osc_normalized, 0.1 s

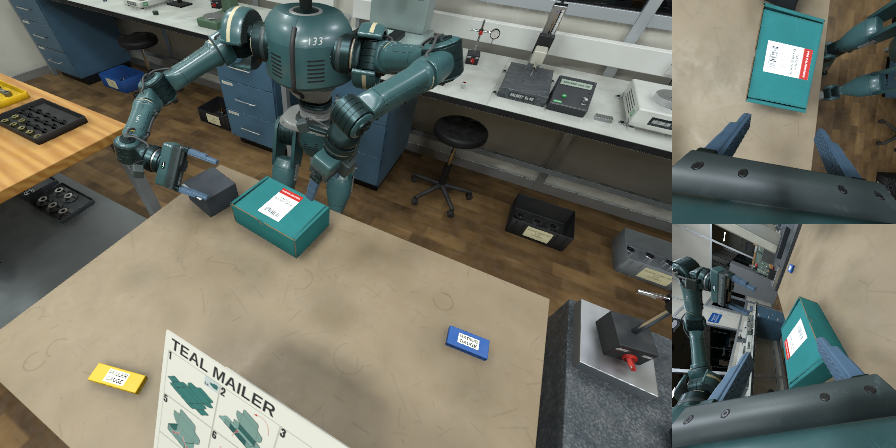R 541 -92 177, -9 96 -27, 55 -18 -82, 88. L 517 217 225, -12 -30 -95, -95 32 2, 88. Base. Camera 1072 399 719, -65 -17 -74, -29 96 3

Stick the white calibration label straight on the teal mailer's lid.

done
